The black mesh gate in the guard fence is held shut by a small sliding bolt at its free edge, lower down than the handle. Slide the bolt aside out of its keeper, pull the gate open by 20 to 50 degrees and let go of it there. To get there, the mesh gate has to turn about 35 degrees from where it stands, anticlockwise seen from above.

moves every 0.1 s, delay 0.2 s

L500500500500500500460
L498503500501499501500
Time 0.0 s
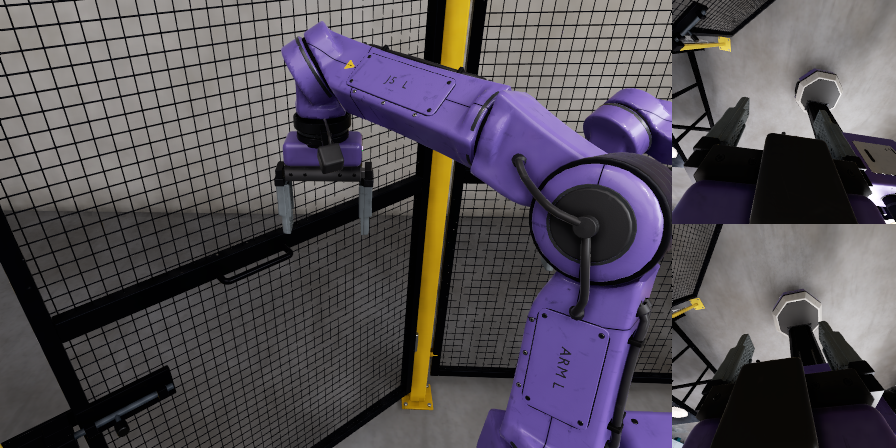C532 R592613394500600500600500494094e663567351 L496591388500600500600500494094e552551327

L494507500502498502500e506502504
L486516499504497503500e512504509
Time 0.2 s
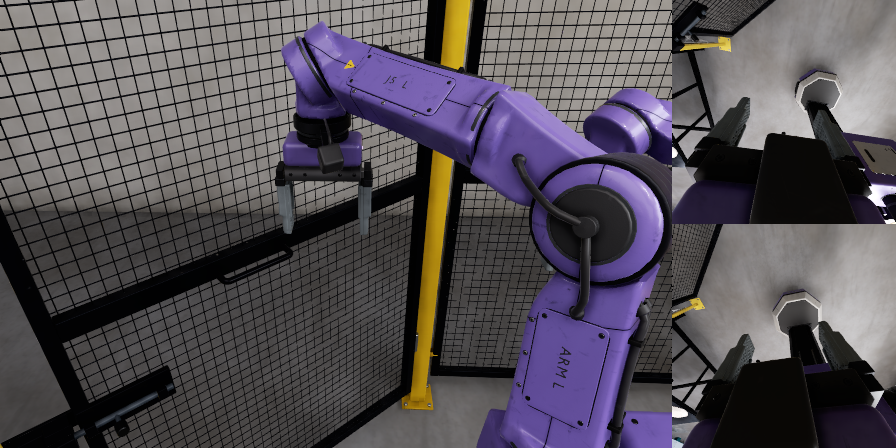C532 R592613394500600500600500494094e663567351 L496591388500600501600500494061e552551327

L477526499505495505500e512505512
L468537498506494506500e508505512
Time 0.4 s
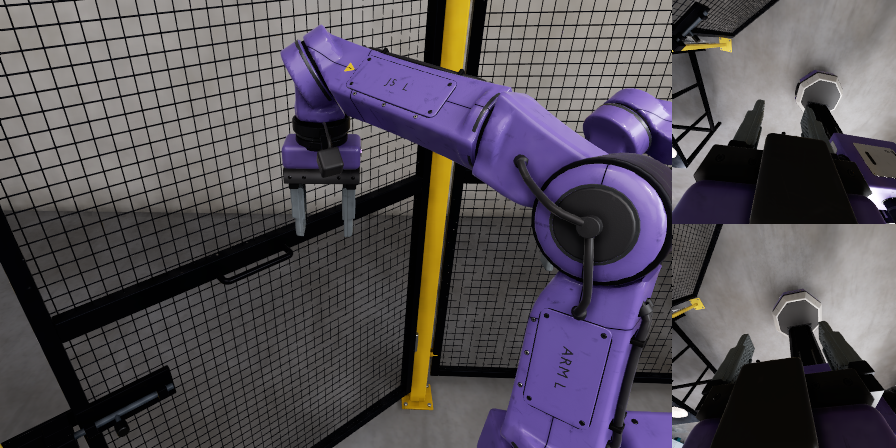C532 R592613394500600500600500494094e663567351 L494593388499600502600502496054e553551328

L460546498507493507500e502504512
L455551497508493507500e496504513
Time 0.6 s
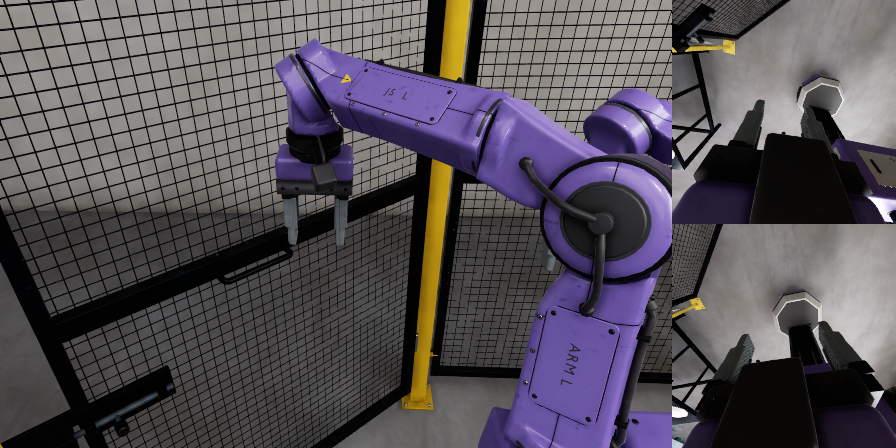C532 R592613394500600500600500494094e663567351 L490598388496600505600504499054e555552330

L452553497508492507500
L452554497508492508500
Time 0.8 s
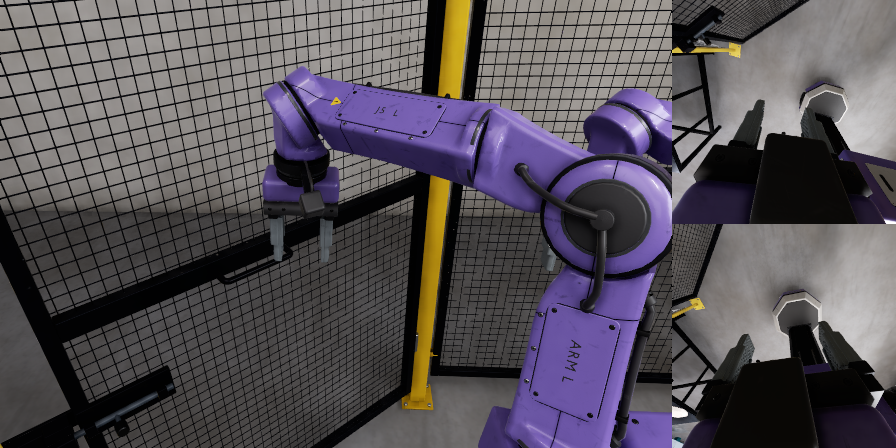C532 R592613394500600500600500494094e663567351 L483606388492599509600508503054e554553332

L452554497507492508500
L452555498507493508500
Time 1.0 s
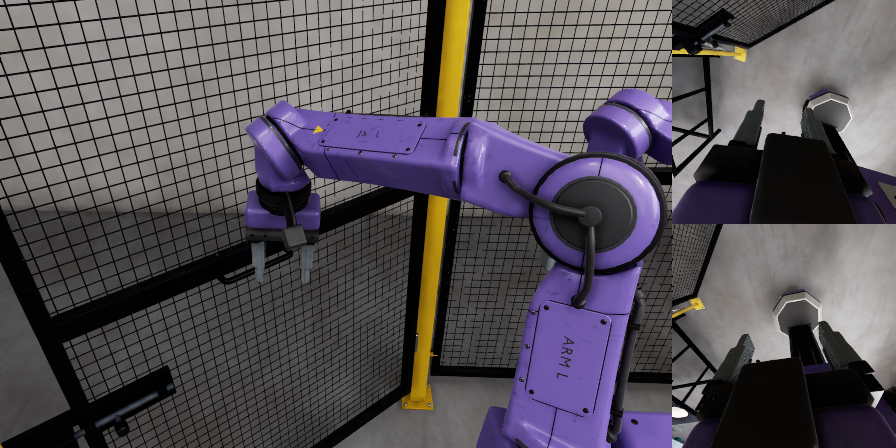C532 R592613394500600500600500494094e663567351 L475614387488598513599511508054e552553335

L452554498508493508500
L452555498508493508500e470507520
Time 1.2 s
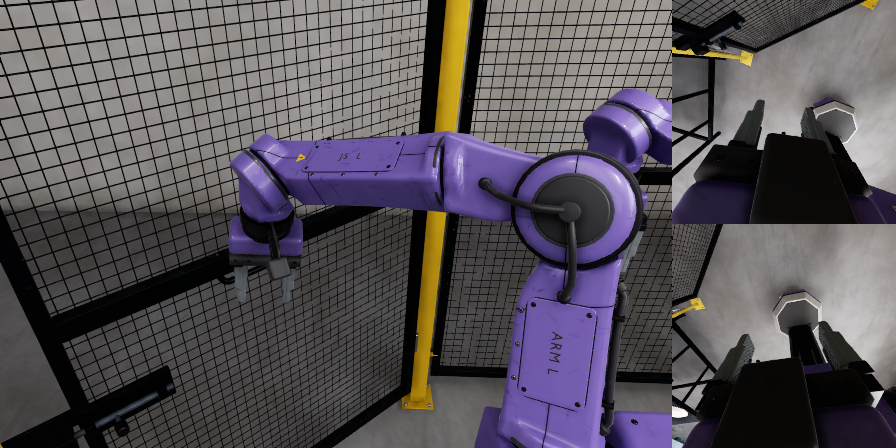C532 R592613394500600500600500494094e663567351 L468623387484597516598515512054e549554338

L452555498508492508500
L452555499508492508500
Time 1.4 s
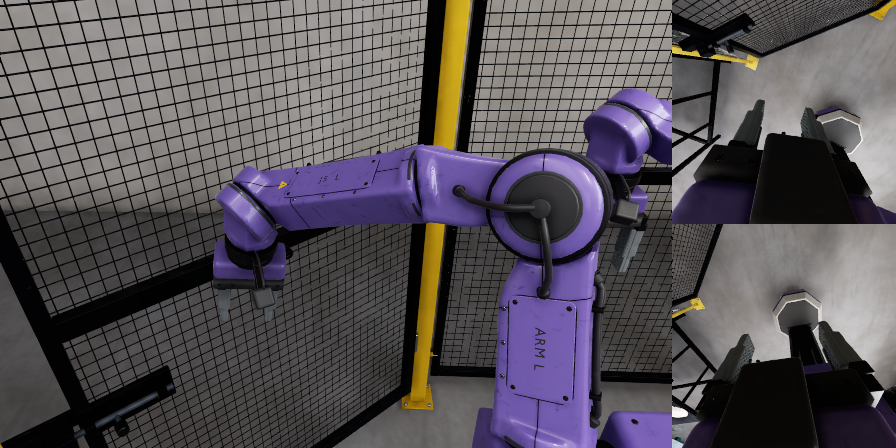C532 R592613394500600500600500494094e663567351 L460632387479596519597518516054e544555340

L452555499507492508500
L453554499508492508500
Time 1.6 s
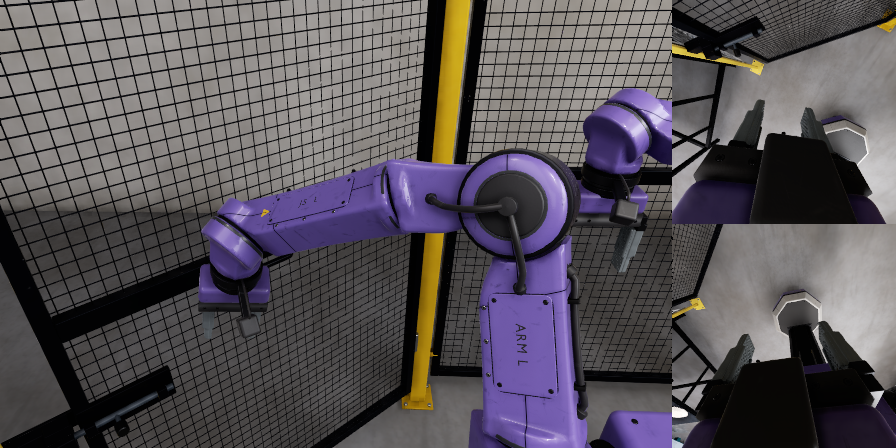C532 R592613394500600500600500494094e663567351 L452641386475594522595521521054e538556343

L453554500508492508500
L453554501508493507500
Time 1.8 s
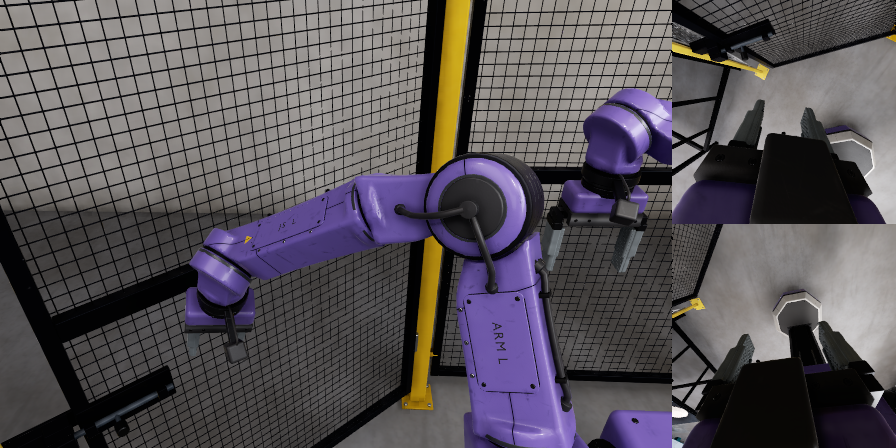C532 R592613394500600500600500494094e663567351 L445649386470592524594524526054e530559345

L452554501508493507500
L452554502508493507500
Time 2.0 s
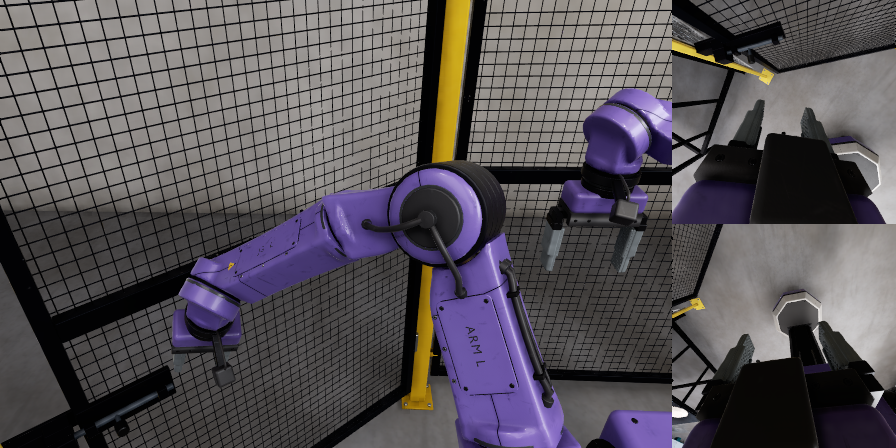C532 R592613394500600500600500494094e663567351 L437658386465590527591526531054e522562346

L452554503508492508500
L453554504508492508500
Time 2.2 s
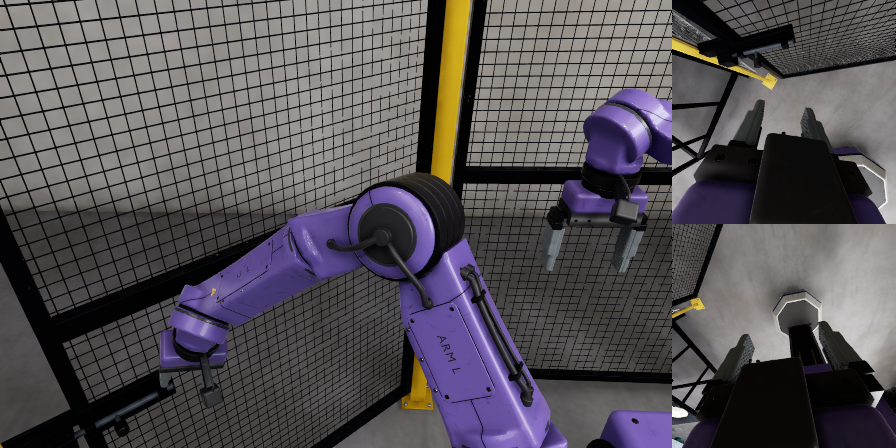C532 R592613394500600500600500494094e663567351 L430666386461587529589528536054e512566346

L453554505508492508500
L453554507508493507500
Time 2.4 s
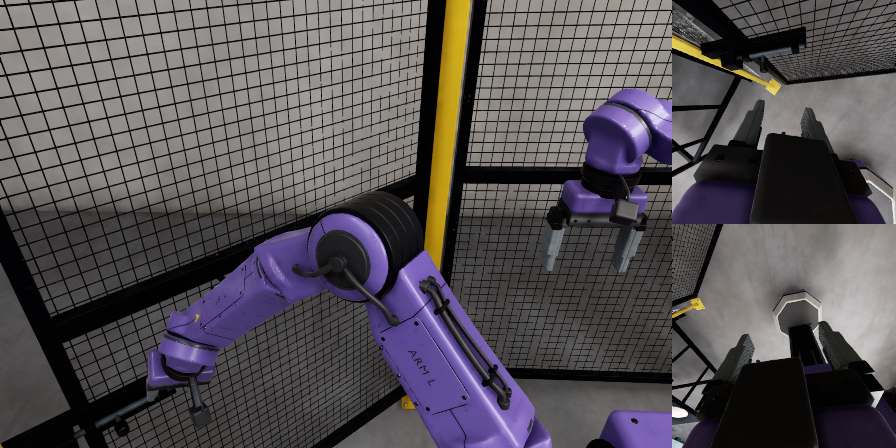C532 R592613394500600500600500494094e663567351 L422675387456585531586530540054e502572345

L453553509508493507500
L454552512508493507500
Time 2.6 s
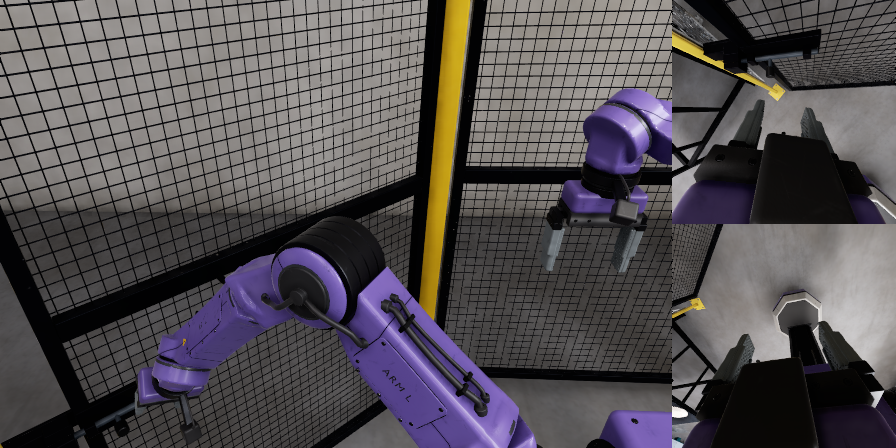C532 R592613394500600500600500494094e663567351 L414684388452582532583532545054e493579343

L455551515508493507500
L458547516507493507500
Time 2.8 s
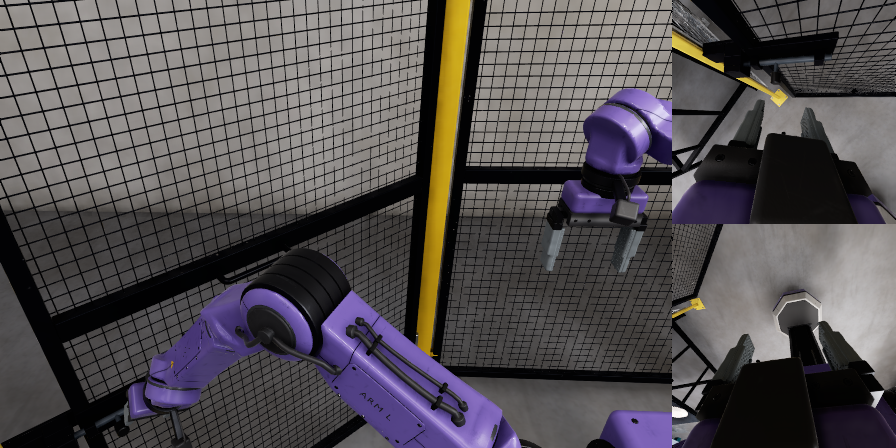C532 R592613394500600500600500494094e663567351 L407692389448579533581533549054e486589341

L462541516506495506500
L467534514504496504500
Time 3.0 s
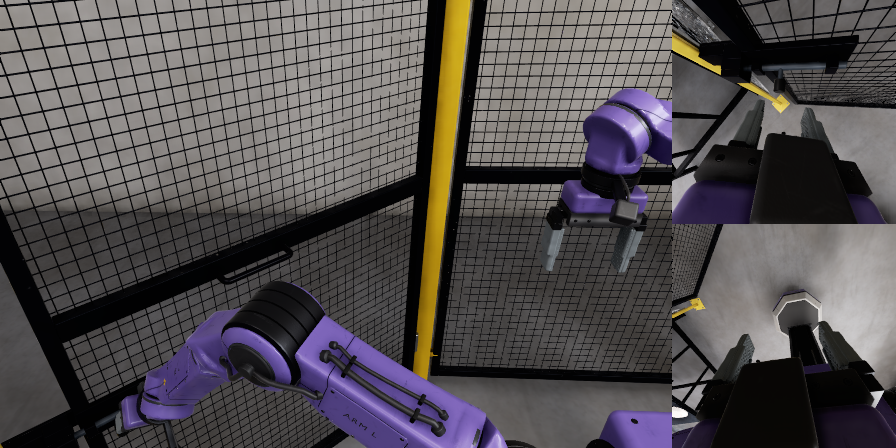C532 R592613394500600500600500494094e663567351 L400701392444575534578534553054e482600342

L473527513503498502500
L481521510
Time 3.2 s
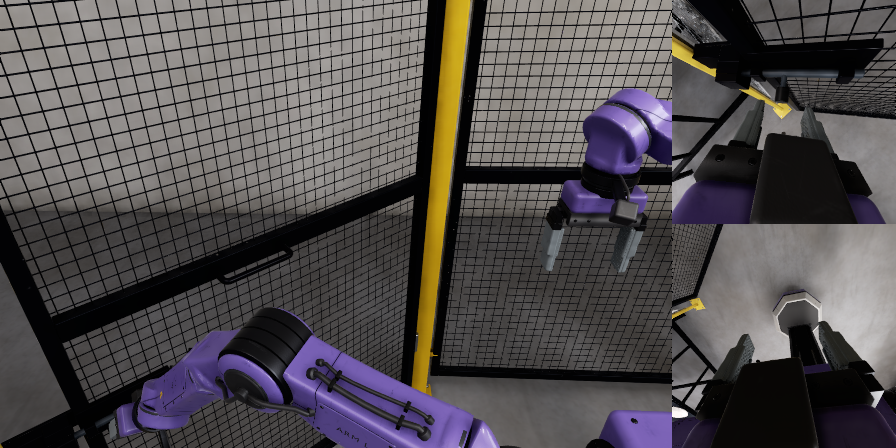C532 R591613394500600500600500494094e663567351 L395707394441573534575535556054e480609344

L488515508
L494509506
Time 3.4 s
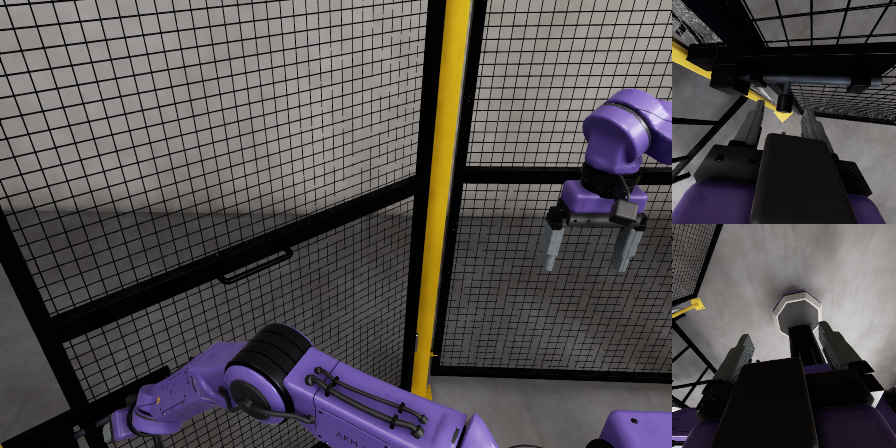C532 R591613394500600500600500494094e663567351 L391711396440572534574535557054e481617347

hold
L499501502
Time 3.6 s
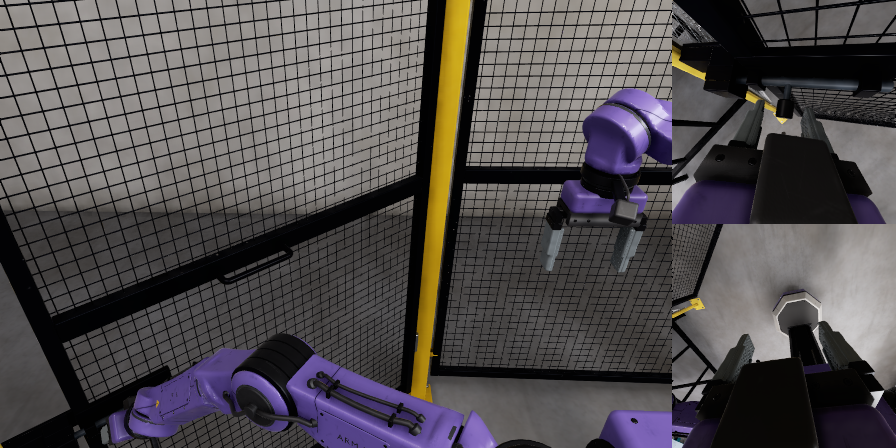C532 R591613394500600500600500494094e663567351 L389713397440572534574535557054e481621348

hold
hold
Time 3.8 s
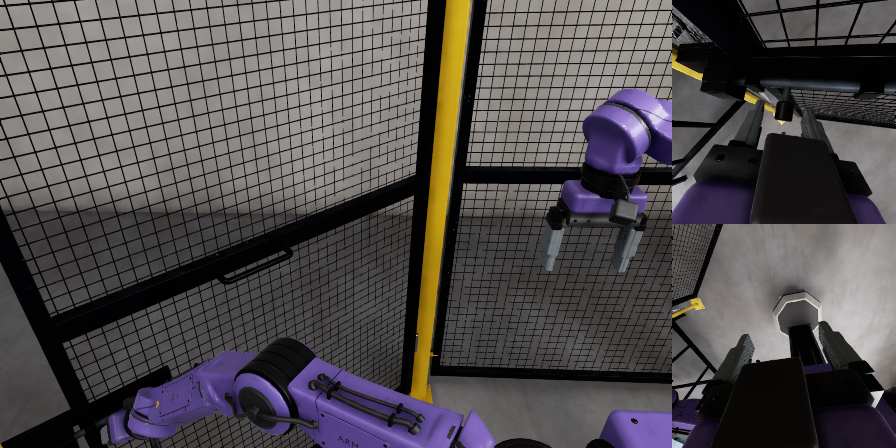C532 R592613394500600500600500494094e663567351 L389713397440572535575534557054e482622348

hold
L500500499500500500460
L500500499500500500460
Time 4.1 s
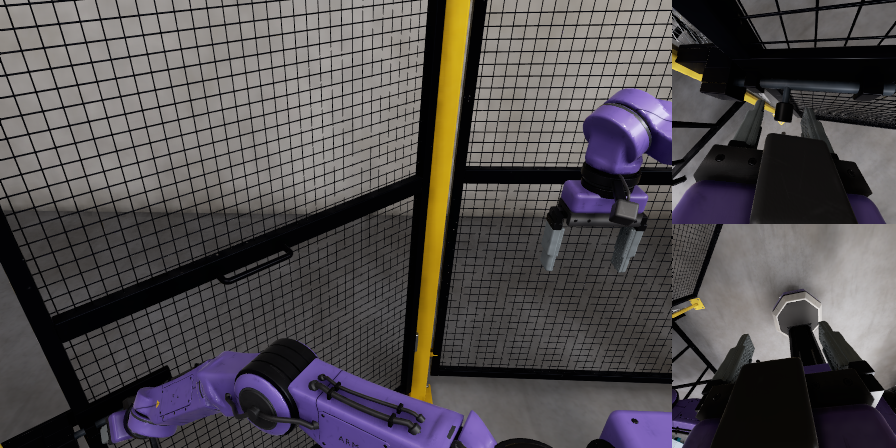C532 R592613394500600500600500494094e663567351 L389713397440572535575534557054e482622348

L500499500500500500461
L500499500
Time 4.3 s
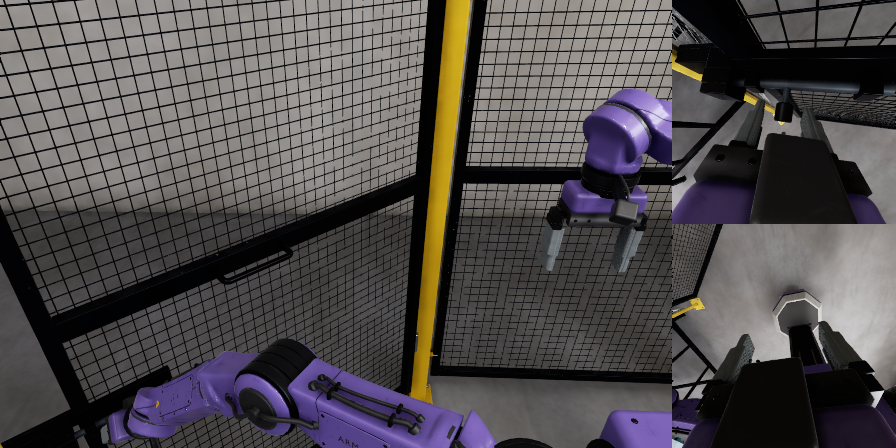C532 R592613394500600500600500494094e663567351 L389713397440572535575534557025e482622348

L501499501
L505499503
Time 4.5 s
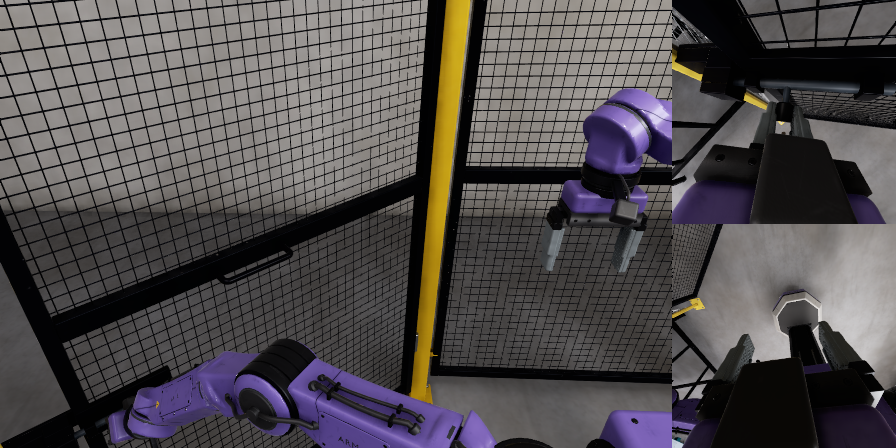C532 R592613394500600500600500494094e663567351 L389713397440572535575534557023e482622348

L510499507
L519499514
L525499519
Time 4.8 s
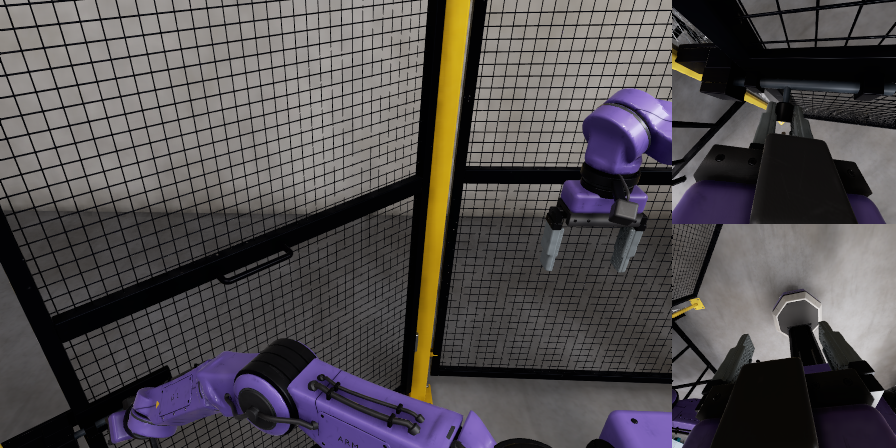C532 R591613394500600500600500494094e663567351 L389713397440572535574534557023e482621348

L527499521
L524499519
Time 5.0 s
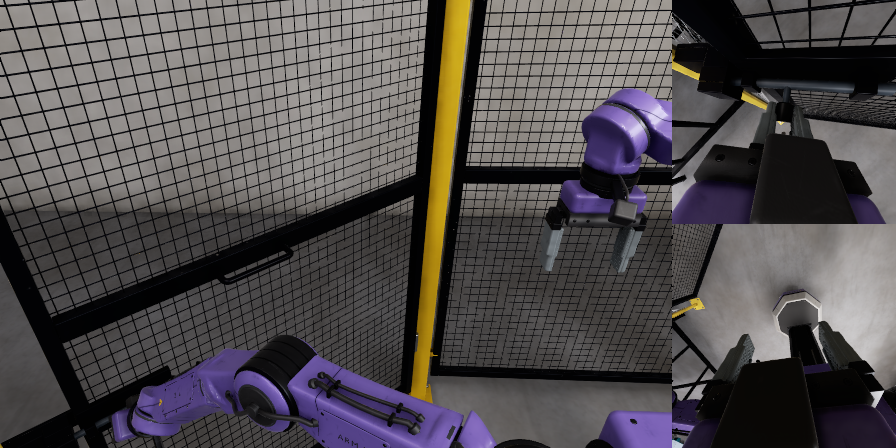C532 R591613394500600500600500494094e663567351 L392713399440572534574534557024e483619350

L519499515
L513499511
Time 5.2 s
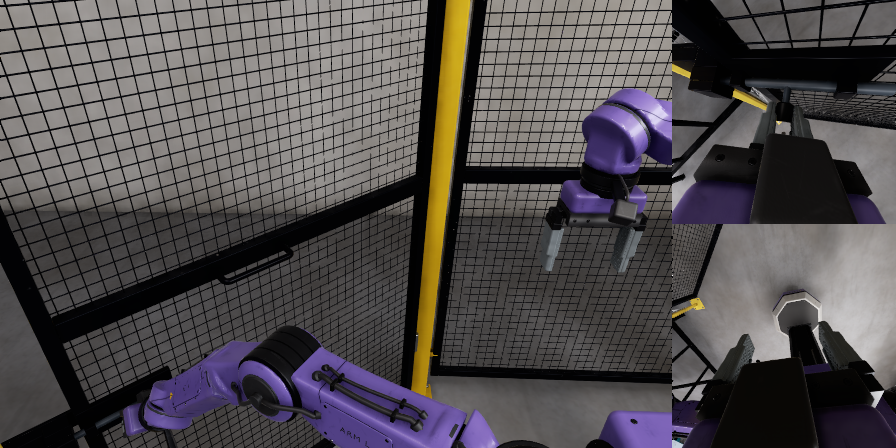C532 R591613394500600500600500494094e663567351 L396713402440572534574535558023e484617352

L508499507
hold
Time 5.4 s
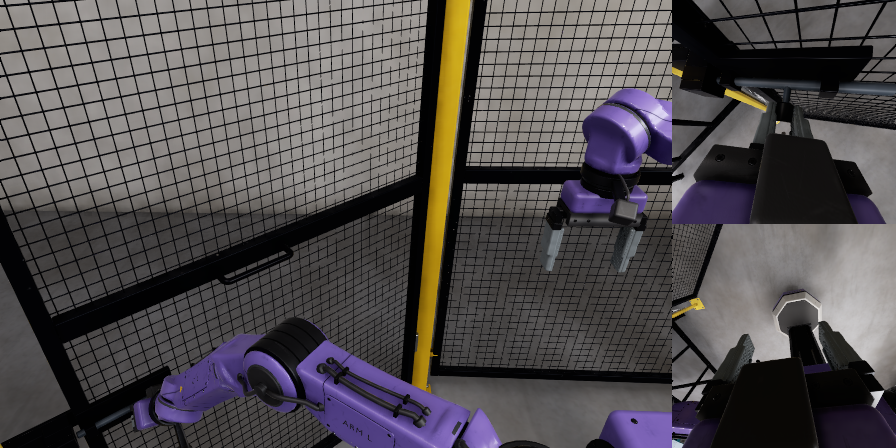C532 R591613394500600500600500494094e663567351 L399713404440572534574535558023e485617353

hold
hold
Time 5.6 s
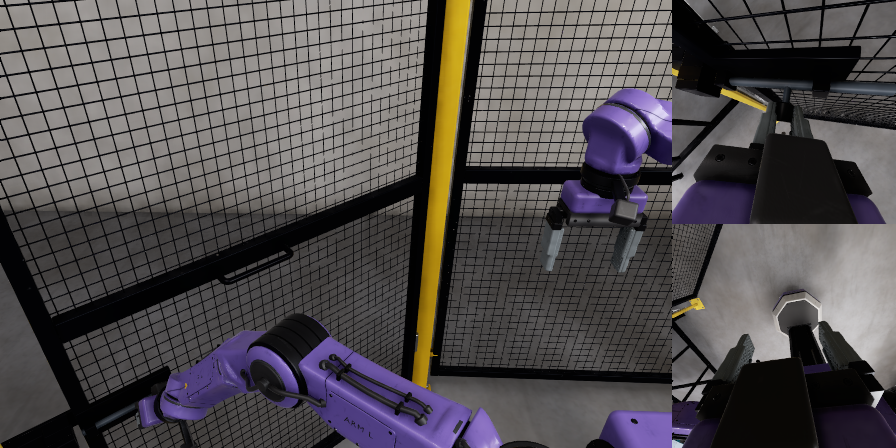C532 R592613394500600500600500494094e663567351 L400713405440572534574535558023e485616354

L501499502501501500522
hold
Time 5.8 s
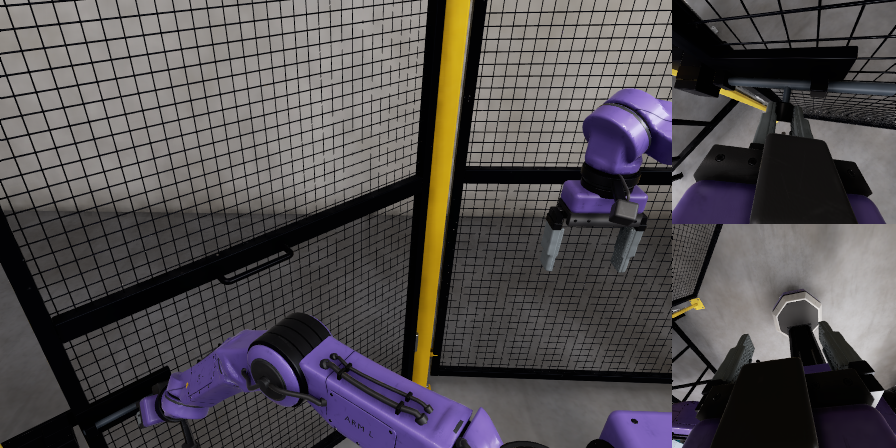C532 R591613394500600500600500494094e663567351 L400713405440572534574535558023e485616354

hold
hold
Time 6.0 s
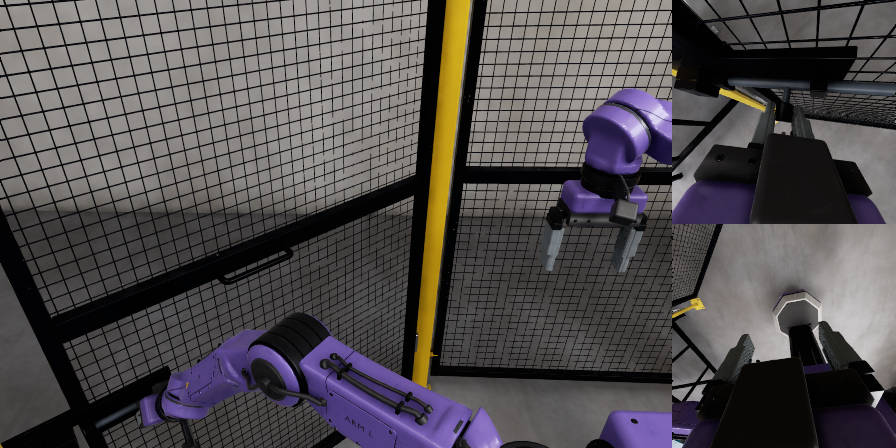C532 R592613394500600500600500494094e663567351 L400713406440572535574534557045e485616353

L500500500
L502497499499502501500
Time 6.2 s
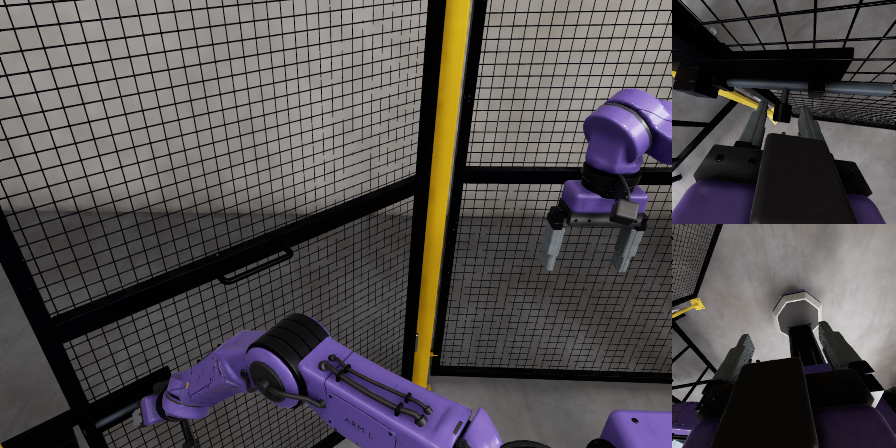C532 R592613394500600500600500494094e663567351 L400713406440572535574534557045e485616353

L504493497499504504500
L509484494498508509500e479481462
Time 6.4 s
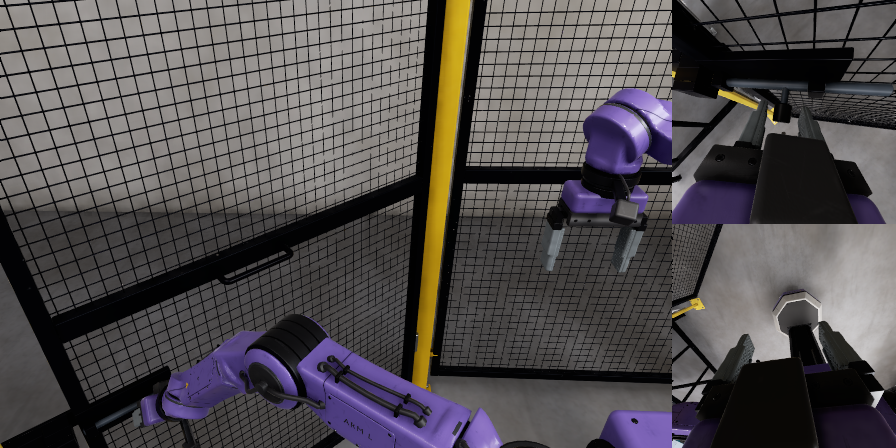C532 R592613394500600500600500494094e663567351 L400713406440572535575534557045e485616352

L517476492498512513500e475475449
L527467495498516516500e479470449
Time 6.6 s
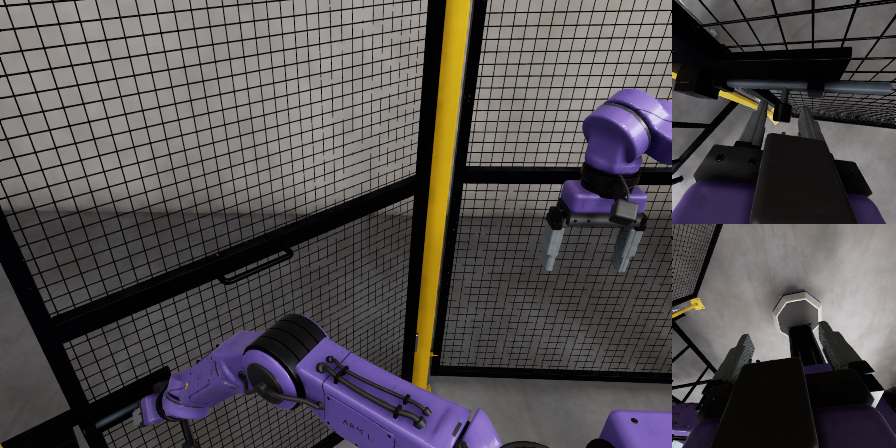C532 R592613394500600500600500494094e663567351 L401712405439571536575536555045e482613348

L536460498498518518500
L542456503498519519500
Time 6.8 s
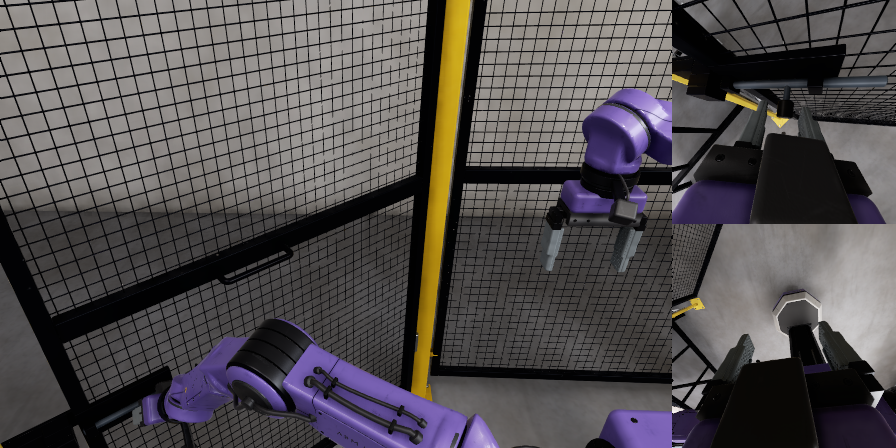C532 R591613394500600500600500494094e663567351 L403708404436567539575543550045e478609340

L544454506498518519500e511456492
L544454510498518519500e519456505
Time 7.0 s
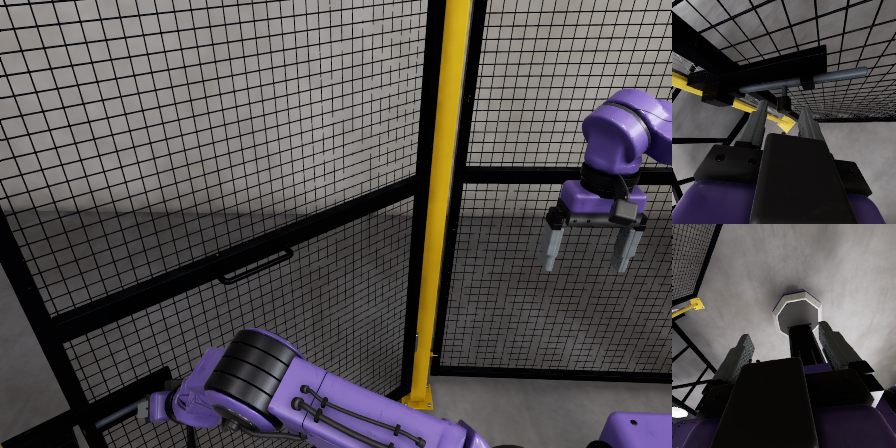C532 R591613394500600500600500494094e663567351 L409702404435561545576551541045e478602335

L543455513498518519500e525457513
L543456516498518519500e531459521
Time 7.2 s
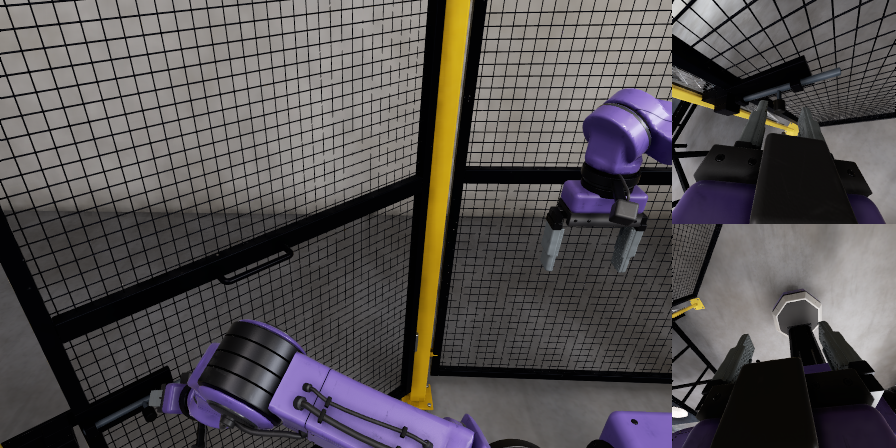C532 R592613394500600500600500494094e663567351 L418692405433553552573561531045e480595334

L544457519498518519500
L545458522497518519500
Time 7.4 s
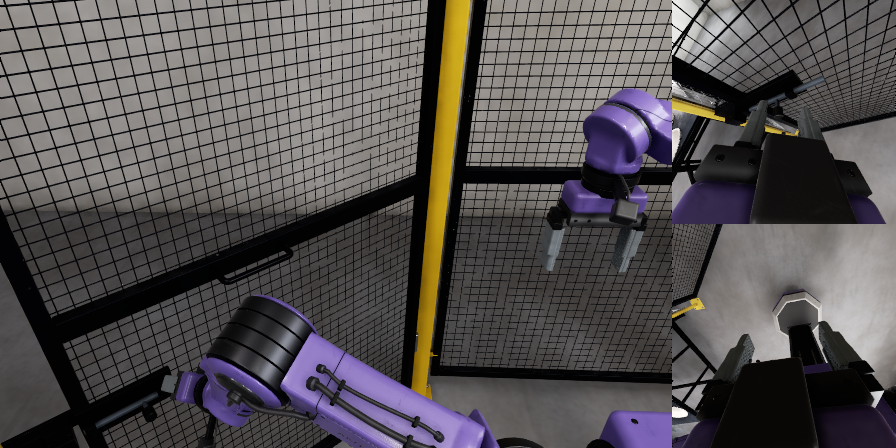C532 R592613394500600500600500494094e663567351 L423687407433548557570567525045e484589337

L545458524497518519500
L544459526497518518500
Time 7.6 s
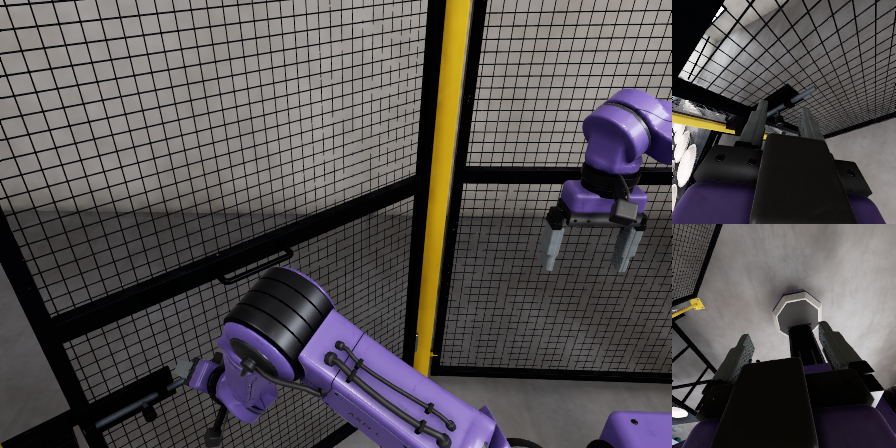C532 R592613394500600500600500494094e663567351 L430680410435542563565574517045e489583340

L543460527497518518500e528477509
L543461530498518518500e527479508
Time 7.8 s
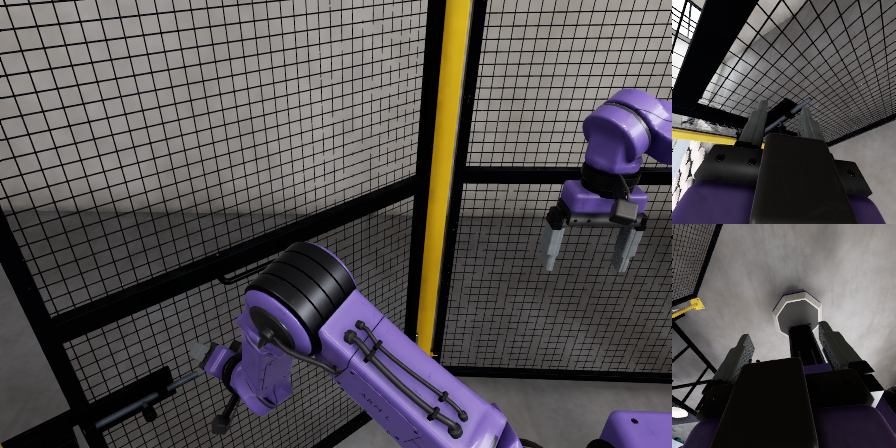C532 R592613394500600500600500494094e663567351 L437673414437537568558581510045e495578343

L542462533498518519500e527482508
L541463536498518519500e526485510
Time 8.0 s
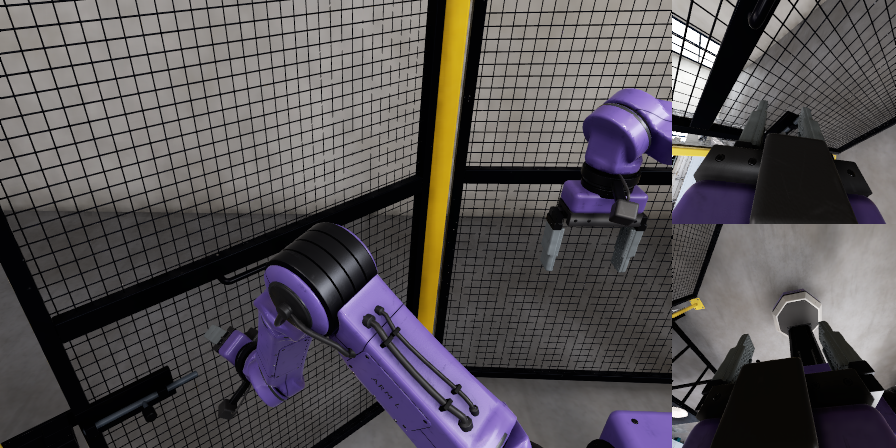C532 R592613394500600500600500494094e663567351 L444667419441532574550586503045e499575344

L539465540498518519500
L531470545498518518500
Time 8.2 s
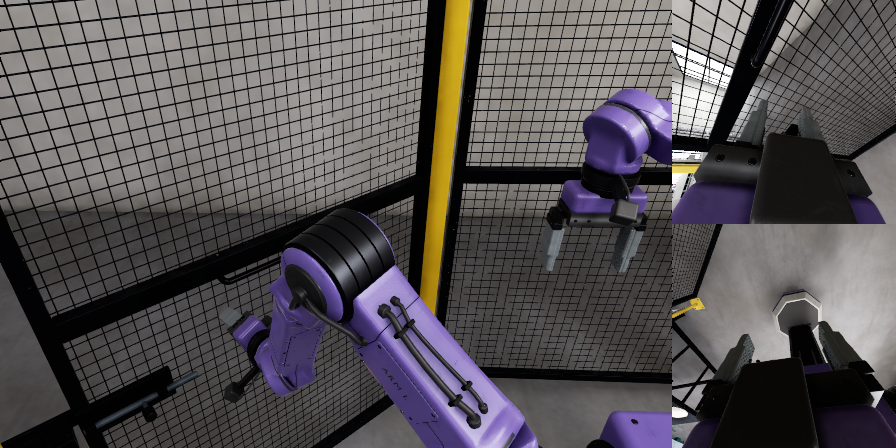C532 R592613394500600500600500494094e663567351 L451661424445527579541591497045e503572346

L521478550498518518500
L508488550498515515500e502514518
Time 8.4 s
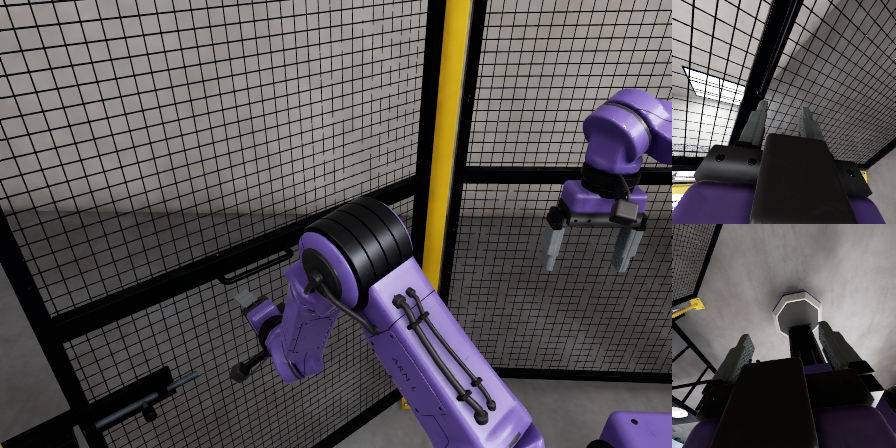C532 R592613394500600500600500494094e663567351 L457655430451523584531595492045e507571348

L498498547498512512500e495520518
L491503540499507507500e491522516
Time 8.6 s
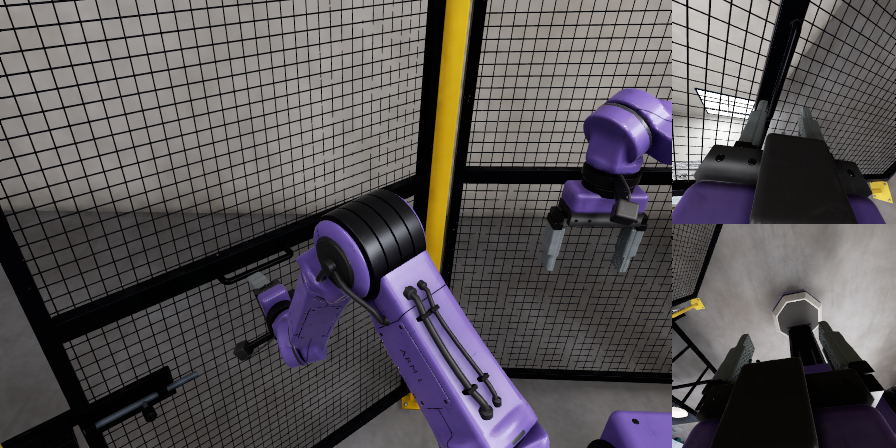C532 R592613394500600500600500494094e663567351 L460652439457519588520597489045e509572351

L489505532
L490504523
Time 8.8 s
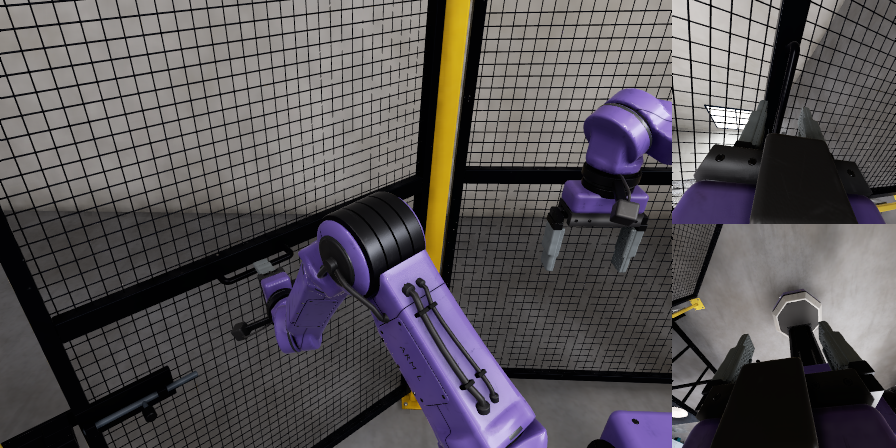C532 R592613394500600500600500494094e663567351 L460651446461518590513598486045e507576354

L493503515
L496502509
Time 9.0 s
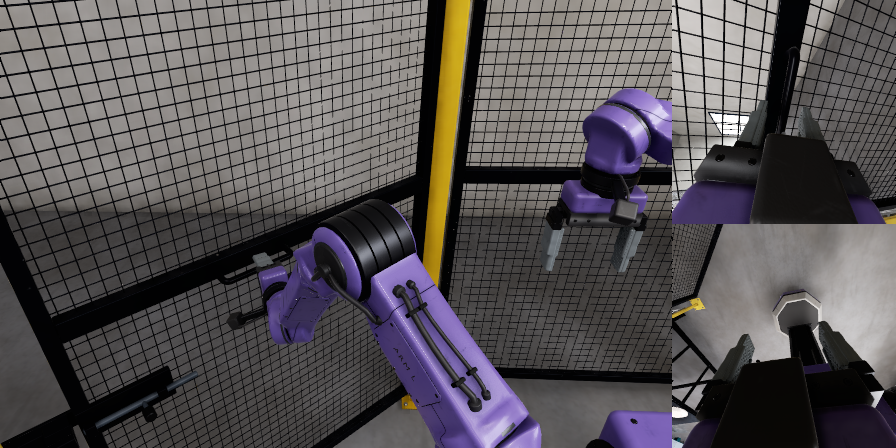C532 R591613394500600500600500494094e663567351 L458652452463517591511598486045e506579356

L498501504500500500500
hold
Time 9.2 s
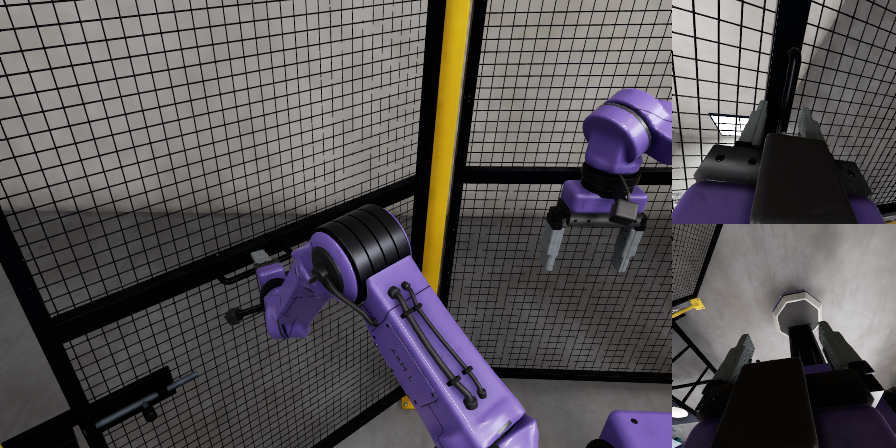C532 R592613394500600500600500494094e663567351 L457653454463517591511598486045e506580357

hold
hold
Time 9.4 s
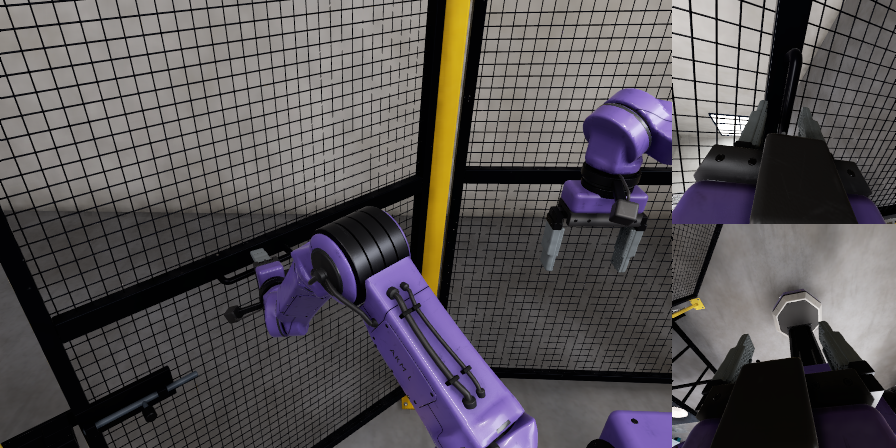C532 R592613394500600500600500494094e663567351 L456653455463517591511598486045e506580357

L500500500500500500460
L500501500500500500460
L500501500500500500463
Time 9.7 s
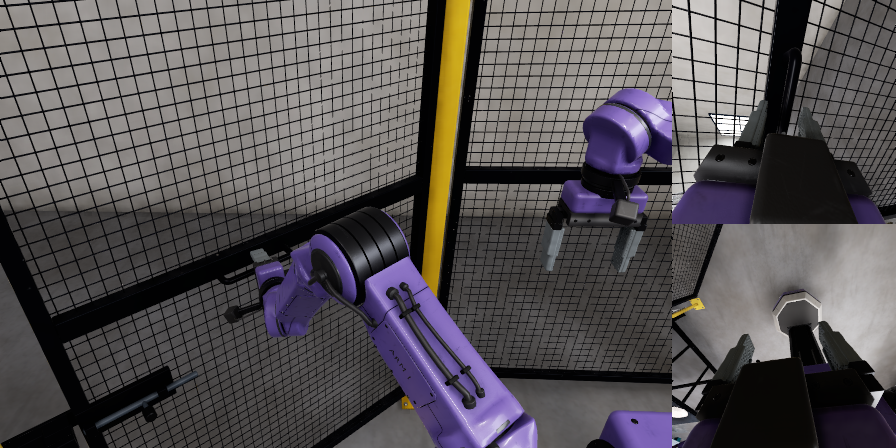C532 R592613394500600500600500494094e663567351 L456653455463517591511598486045e506580357

hold
L502500498
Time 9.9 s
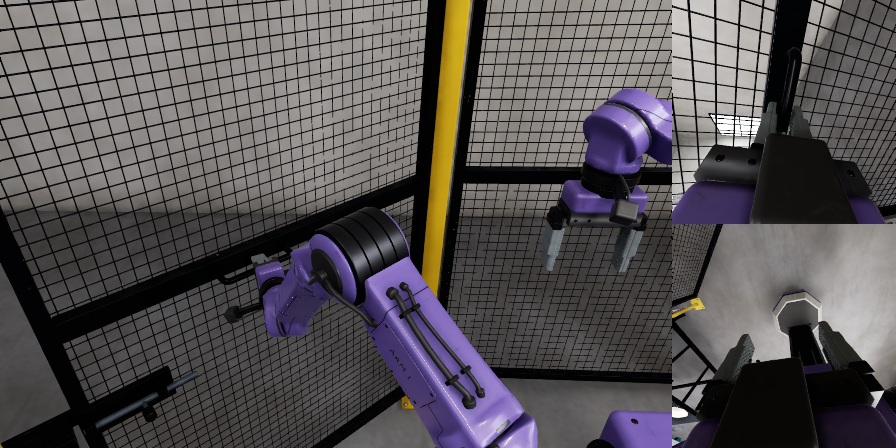C532 R592613394500600500600500494094e663567351 L456653454463517591511598486014e506580357

L504500495500499500500
L510500489500497500500
